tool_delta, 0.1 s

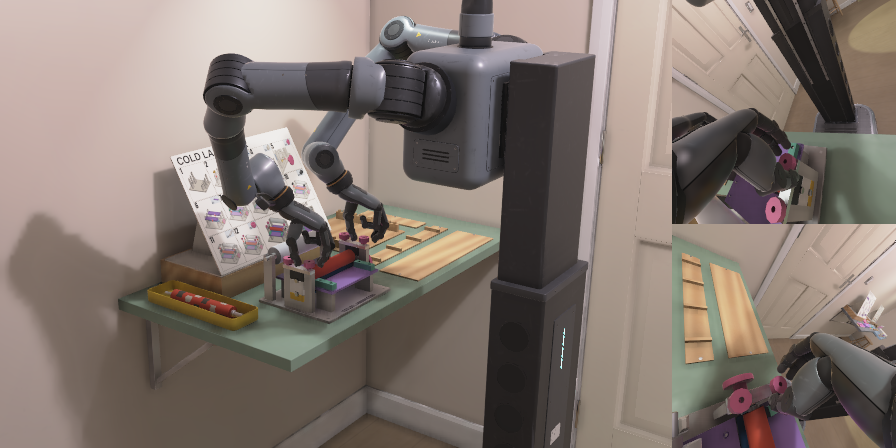R 67 671 1987, -1 100 -1, 100 1 8, 32, tips 17 23 124, 26 71 124, 6 71 125, -13 40 67. L -59 671 1818, 0 100 -1, -100 0 -8, 32, tips 17 -22 124, 26 -71 125, 6 -71 125, -13 -40 66. Base. Camera 799, 0 31 95, 100 0 0

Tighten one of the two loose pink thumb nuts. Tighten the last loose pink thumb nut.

R500501499499501445501t500500500i500500500m500500500r500500500 L500498500500499445501t500500500i500500500m500500500r500500500 B500500500
